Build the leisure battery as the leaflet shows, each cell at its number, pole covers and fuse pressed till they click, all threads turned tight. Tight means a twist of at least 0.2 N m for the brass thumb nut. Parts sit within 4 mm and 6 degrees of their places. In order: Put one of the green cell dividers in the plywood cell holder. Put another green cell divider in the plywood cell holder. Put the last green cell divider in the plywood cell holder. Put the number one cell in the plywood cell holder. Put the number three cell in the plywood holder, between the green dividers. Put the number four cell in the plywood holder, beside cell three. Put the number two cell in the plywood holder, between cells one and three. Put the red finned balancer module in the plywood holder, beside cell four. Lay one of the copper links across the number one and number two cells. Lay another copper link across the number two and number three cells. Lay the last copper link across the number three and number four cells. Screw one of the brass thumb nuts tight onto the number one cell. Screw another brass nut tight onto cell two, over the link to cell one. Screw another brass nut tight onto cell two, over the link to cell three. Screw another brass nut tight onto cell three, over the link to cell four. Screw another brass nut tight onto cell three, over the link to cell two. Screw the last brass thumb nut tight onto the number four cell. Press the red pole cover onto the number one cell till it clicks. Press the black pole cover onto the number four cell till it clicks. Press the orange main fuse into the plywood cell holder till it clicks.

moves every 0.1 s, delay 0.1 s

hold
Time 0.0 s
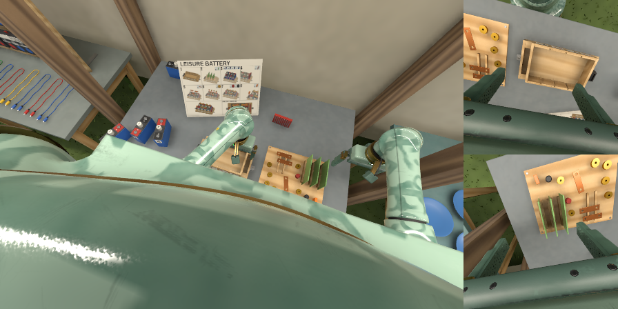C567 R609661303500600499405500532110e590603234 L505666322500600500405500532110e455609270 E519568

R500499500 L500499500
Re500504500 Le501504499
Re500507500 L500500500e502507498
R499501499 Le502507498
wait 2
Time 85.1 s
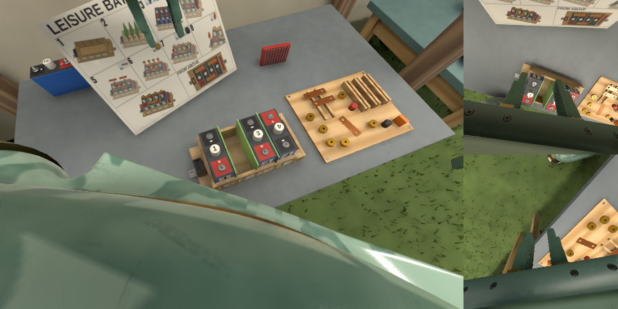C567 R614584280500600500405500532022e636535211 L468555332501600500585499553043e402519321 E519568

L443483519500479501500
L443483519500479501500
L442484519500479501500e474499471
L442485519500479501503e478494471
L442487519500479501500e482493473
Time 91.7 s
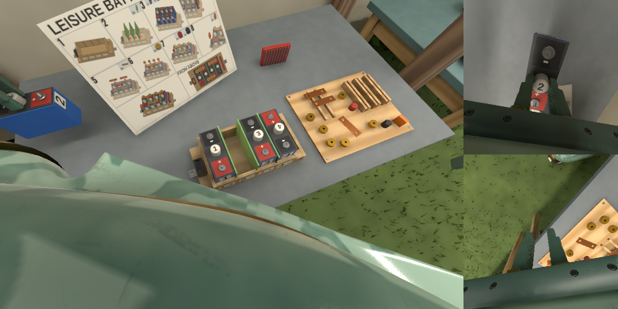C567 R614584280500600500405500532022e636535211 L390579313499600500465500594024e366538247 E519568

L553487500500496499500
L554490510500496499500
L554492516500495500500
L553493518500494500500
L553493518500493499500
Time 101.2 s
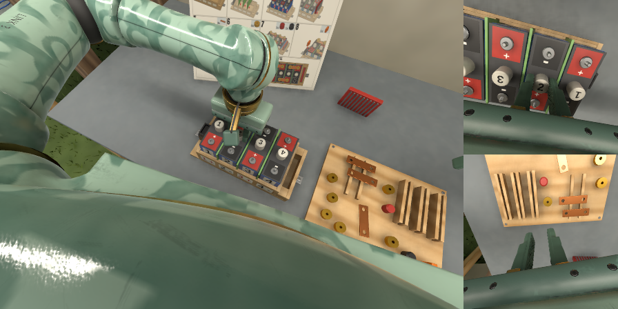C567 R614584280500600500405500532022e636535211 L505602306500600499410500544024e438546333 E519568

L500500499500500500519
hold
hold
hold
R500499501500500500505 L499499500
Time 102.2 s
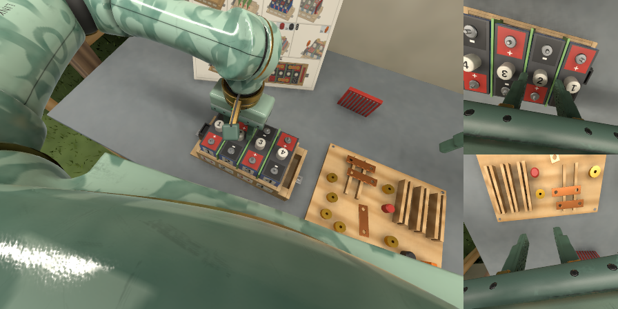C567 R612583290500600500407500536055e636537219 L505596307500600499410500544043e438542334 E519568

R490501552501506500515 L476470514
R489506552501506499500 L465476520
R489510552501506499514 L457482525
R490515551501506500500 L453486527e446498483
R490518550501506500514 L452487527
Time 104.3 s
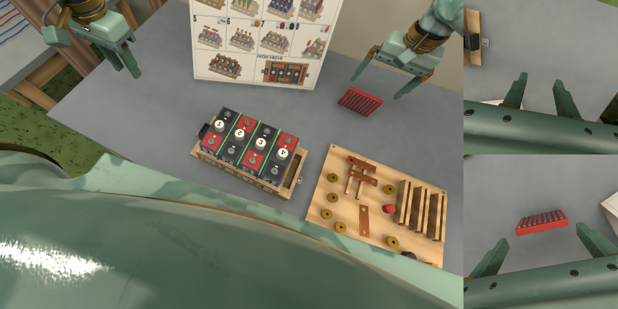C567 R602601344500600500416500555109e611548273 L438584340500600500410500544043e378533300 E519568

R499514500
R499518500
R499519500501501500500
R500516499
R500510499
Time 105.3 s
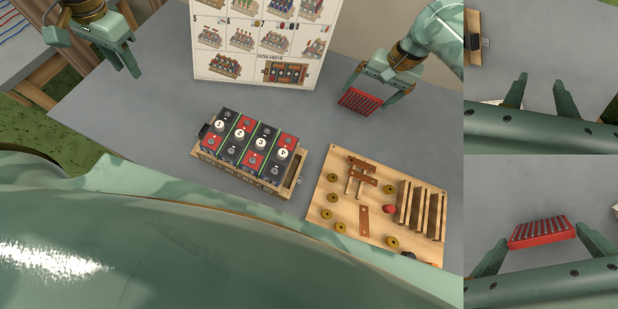C567 R601612344500600500417500555108e609553272 L438584340500600500410500544043e378533300 E519568

R500499499500500500460
R500499500500500499490
R500499500500500499490
R500499500500500500490
hold
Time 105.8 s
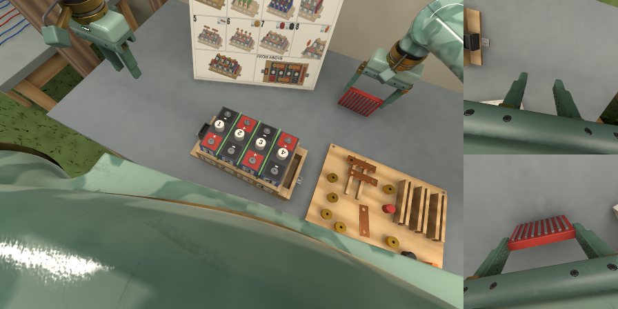C567 R601612344500600500417500555099e609553272 L438584340500600500410500544043e379533300 E519568

hold
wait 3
R500494499
R499487499500499500500
R497476497500497500500
R493468493500495500500
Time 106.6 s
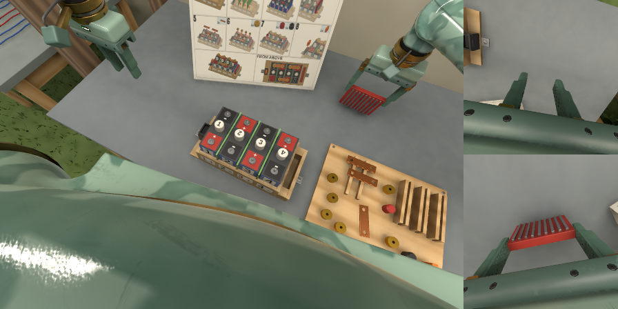C567 R601609344500600500416500555099e610552272 L438584340500600500410500544043e378533300 E519568

R484466484500487500500
R474468474500479500500
R467472467499474500500
R463474464499470500500
R460476463499468500500
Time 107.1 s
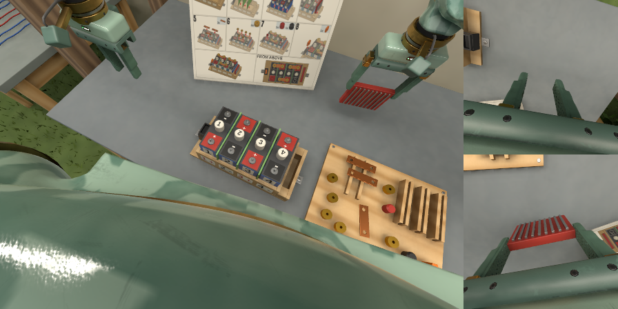C567 R589593333501600501403500524099e617546267 L438584340500600500410500544043e378533300 E519568

R460478462499468500500
R459479461499468500500
R459481460499467500500e500494501
R459484460499467500500
R458486460499466501500
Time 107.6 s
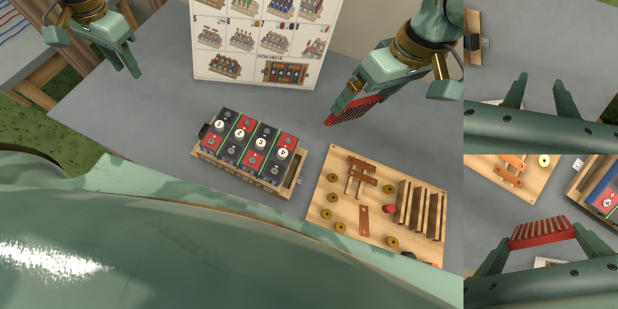C567 R567582313501600501406501465099e620541264 L438584340500600500410500544043e378533300 E519568

R458488460499466500500
R458491460499467500500e485496517
R460496463499469500500e482502519
R464503467499472501500
R476515477499480501500
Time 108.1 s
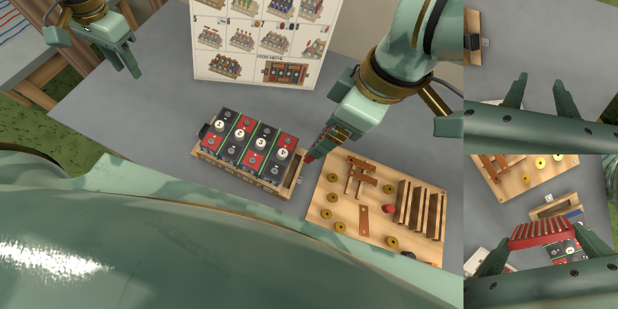C567 R546578293501600501442501419099e614539271 L438584340500600500410500544043e379533300 E519568

R488525487499490500500
R495528494499496500500
R498525498
R499518499e499522495
R500512499e499516496
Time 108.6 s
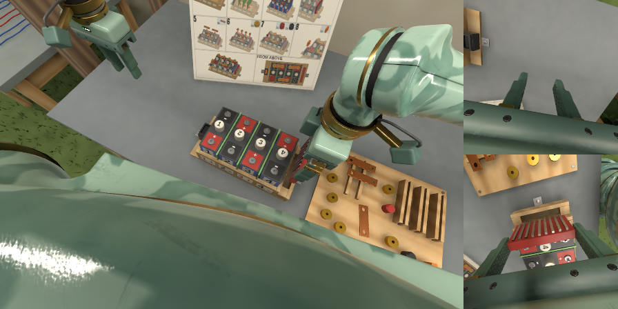C567 R541591288500600500454500411099e610549273 L438584340500600500410500544043e379533300 E519568

Re500507498
hold
R500499500
hold
hold
R500502500501500501500
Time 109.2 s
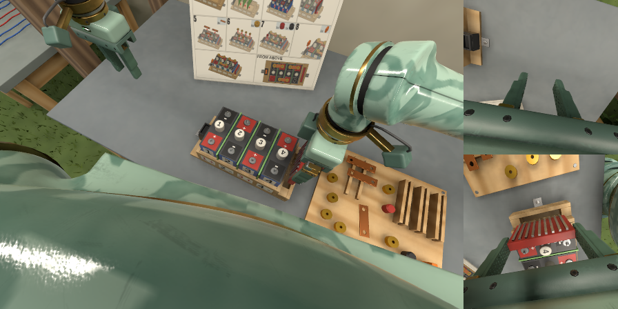C567 R541593288500600500454500411099e609554272 L438584340500600500410500544043e379533300 E519568

R501506500
R501510499
R501512500
R500513500
R499512500
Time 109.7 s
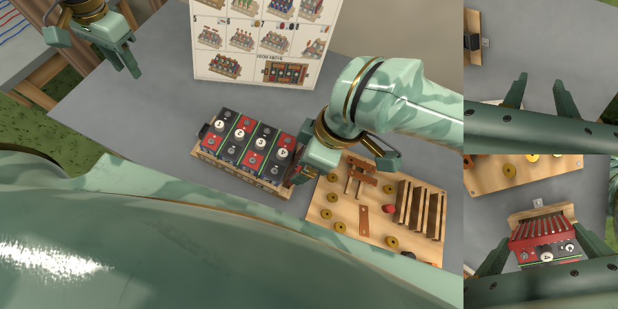C567 R541598289499600500454500411099e610558270 L438584340500600500410500544043e379533300 E519568

R499511500
R499509500
R500506499
R500503499
hold
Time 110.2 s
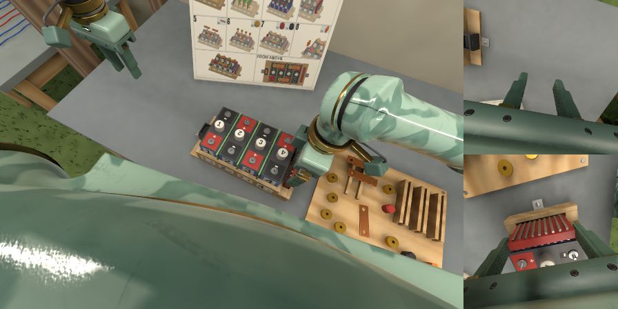C567 R541603289499600500454500411099e609563268 L438584340500600500410500544043e379533300 E519568

hold
hold
R500503500
R500508500
R500512500
R500514499
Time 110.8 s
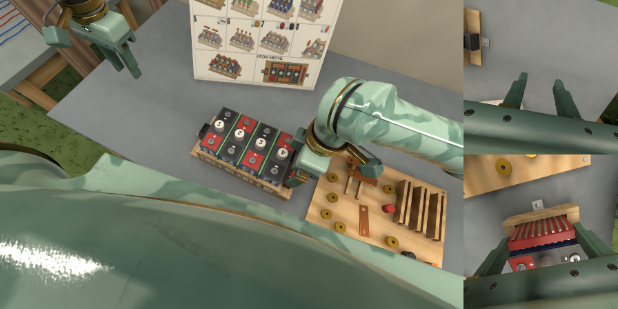C567 R541606289499600500454500411099e609565267 L438584340500600500410500544043e379533300 E519568

R500511499e498514492
R500506500e498510494
R500502500e499504498
Re501500500
hold
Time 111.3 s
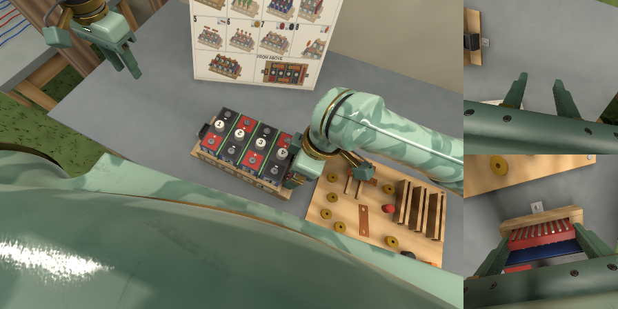C567 R541610289499600500454500411099e608570264 L438584340500600500410500544043e379533300 E519568

hold
R500500500501500500511
hold
hold
R500500499
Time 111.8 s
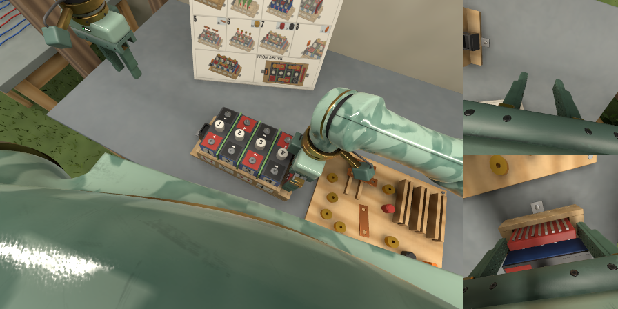C567 R541610289499600500454500411110e608570264 L438584340500600500410500544043e379533300 E519568

R500499499
R500495499
R500489500
R500479500
R500471499
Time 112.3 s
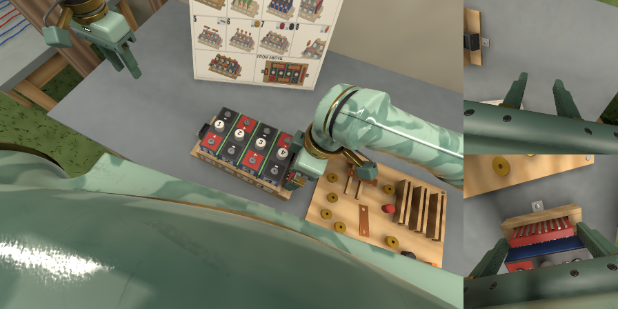C567 R541607289499600501454500411110e608568265 L438584340500600500410500544043e379533300 E519568

R500468499499500499500
R500469499e501472513
R500476500
R500485500
R500493499
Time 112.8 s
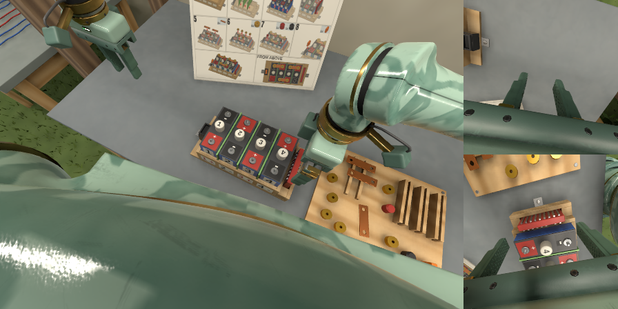C567 R541593289500600500454500411110e610554272 L438584340500600500410500544043e379533300 E519568

R500497499
hold
hold
R500500500
B498504498
B495511495
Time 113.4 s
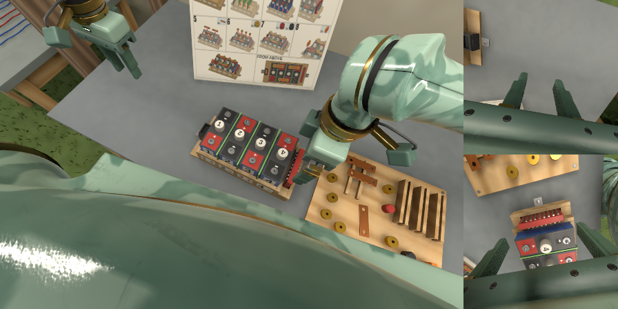C567 R541591289500600500454500411110e610552272 L438584340500600500410500544043e379533300 E519568

B492518492
B489524490
B486531487
B484536485
B483539483
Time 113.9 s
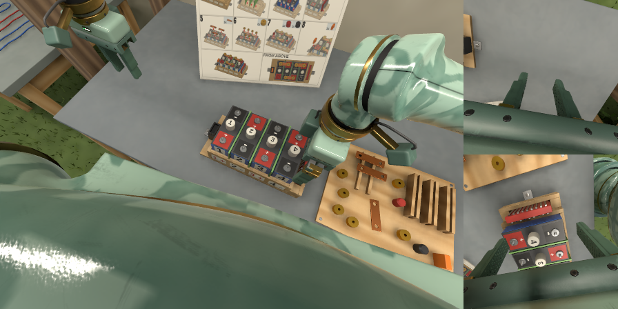C567 R541591289500600500454500411110e609552272 L438584340500600500410500544043e378533300 E519568

B482540483
B482540483
B483539483
B484537484
B485533486
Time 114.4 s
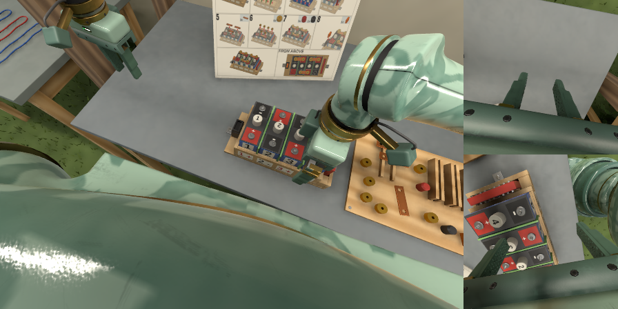C567 R541591289500600500454500411110e610552273 L438584340500600500410500544043e379533301 E519568

B488527488
B491521491
B494515494
B497507497
hold
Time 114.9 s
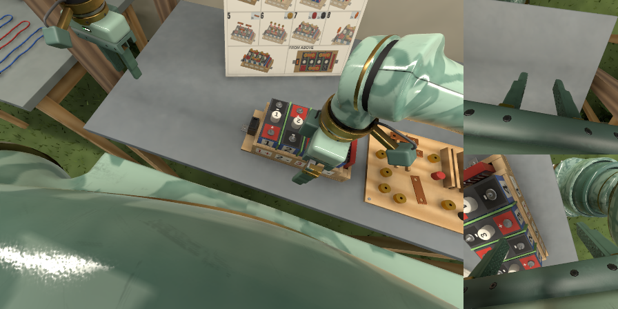C567 R541591289500600500454500411110e610552272 L438584340500600500410500544043e379533300 E519568

hold
hold
hold
R507497502500500500496
R517494505500499500487
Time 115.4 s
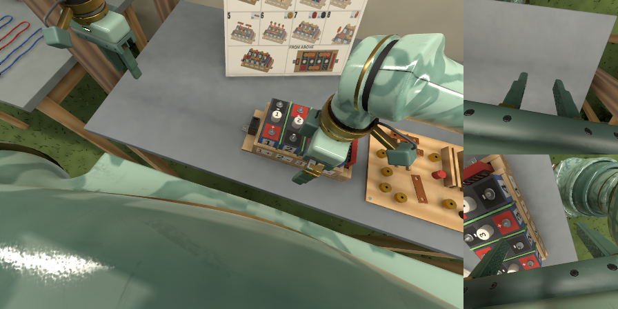C567 R541591289500600500454500411110e610552272 L438584340500600500410500544043e379533300 E519568

R531489509
R542486512500498500489
R550487515500498500500e526496468
R553491516500498499489e522500468
R554496516500497499500e518503469
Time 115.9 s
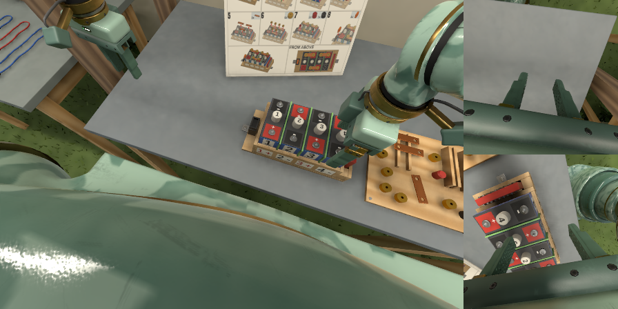C567 R559586294499600500456500410086e621549261 L438584340500600500410500544043e379533300 E519568

R555501516500497499490
R554508516500498499500
R554513516500498499489
R553517516501498499500
R552520516501498499490e499520486
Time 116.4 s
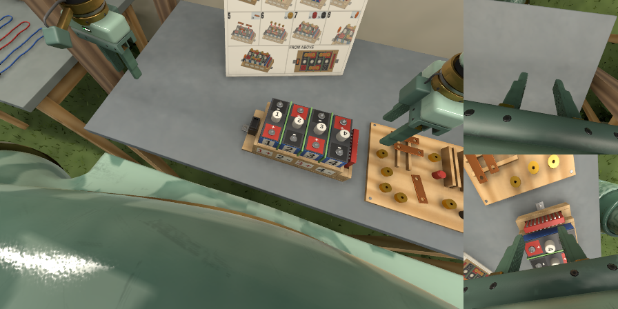C567 R588588303500600499461499408054e628552246 L438584340500600500410500544043e378533300 E519568

R551522516501498499500e495522492
R550524516500498499491
R549525516500498499500
R547525515501498499494
R541525513501498499500
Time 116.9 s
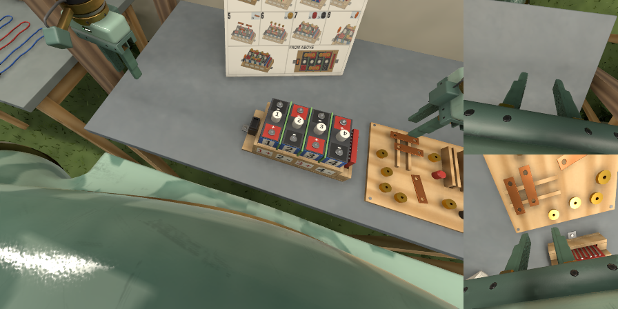C567 R616600311500600499464499407035e626562242 L438584340500600500410500544043e378533300 E519568

R532525510
R519521506500499499500
R508515503
R501508501
hold
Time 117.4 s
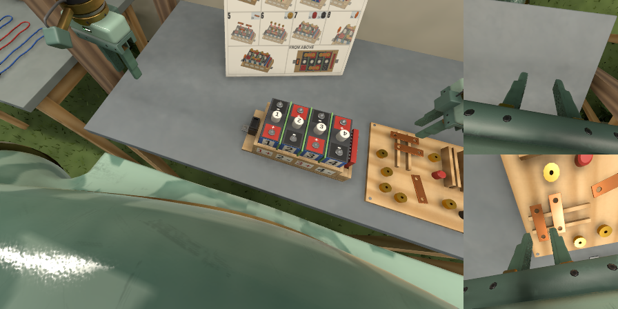C567 R630611315500600499467499406029e622568245 L438584340500600500410500544043e378533300 E519568

hold
hold
R500503500
R500508500501500500500
R500514500
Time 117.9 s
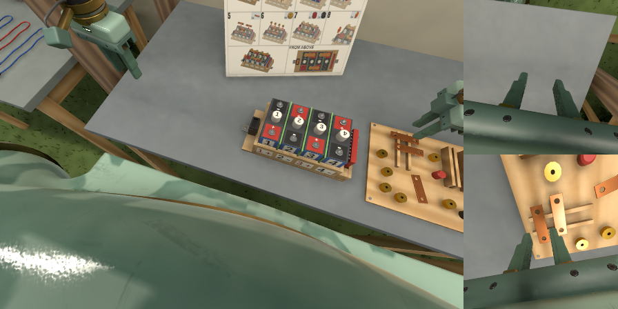C567 R630613315500600500467500406029e621569245 L438584340500600500410500544043e379533300 E519568

R500518500e494512499
R500518500e493511500
R499515500
R500509500
R500505499
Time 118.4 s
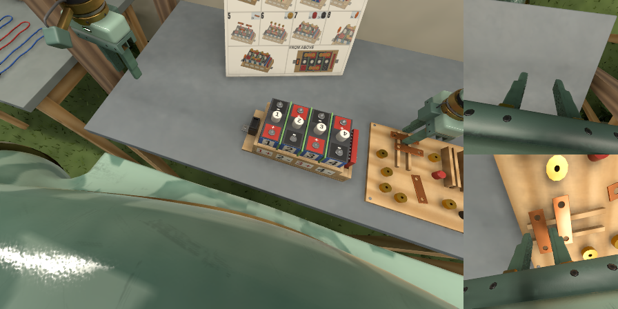C567 R630621315500600500467500406029e619573244 L438584340500600500410500544043e379533300 E519568

R500502499
hold
hold
R500500500500500500471
hold
hold
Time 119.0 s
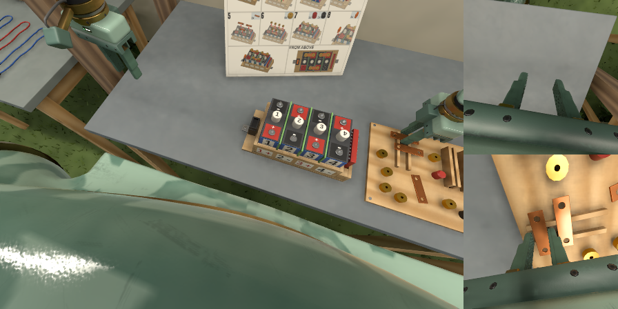C567 R630622315500600500467500406021e619574244 L438584340500600500410500544043e379533300 E519568

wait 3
R500495499
R499488499
R497477500
R492468501
R481463503
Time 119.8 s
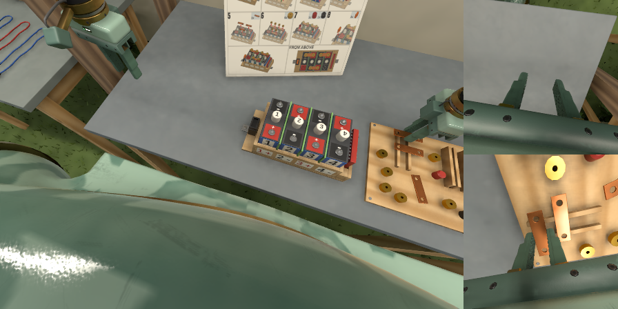C567 R630617315500600500467500406021e620572244 L438584340500600500410500544043e378533300 E519568

R469463504
R460464505
R454465506
R452466507
R450468507
